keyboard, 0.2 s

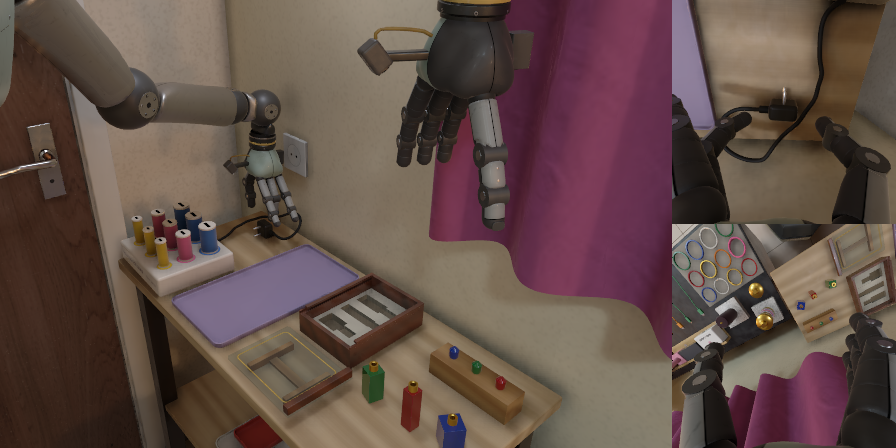R 114 221 512, 0 100 0, -27 0 96, 126, tips 0 -75 145, 23 74 147, 0 74 147, -23 74 147. L -169 598 1204, -7 100 -5, -62 0 79, 68, tips 0 43 145, 23 -101 131, 0 -42 146, -23 -103 129. Base. Camera 673, 0 47 88, 100 0 0

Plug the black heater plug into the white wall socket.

L> d2 f13 w1 x5 thumb 0 -4 0 middle 0 4 0
